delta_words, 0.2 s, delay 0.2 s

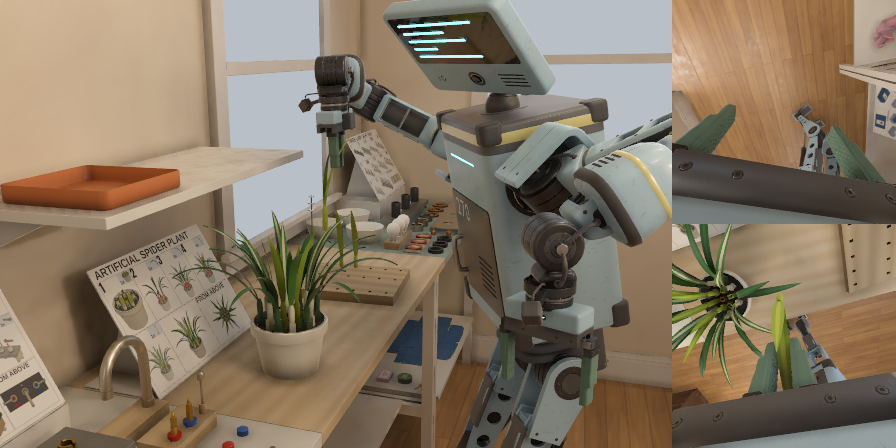R -1 244 1571, 4 100 -1, 38 0 92, 15. L 292 459 885, 1 100 -2, -71 2 71, 110. Base. Camera 686, 0 24 97, 100 2 0

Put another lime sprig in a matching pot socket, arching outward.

R left 41 down 14 near 84 ccw 19 close 7 L right 0 tipaway 0 B500500500
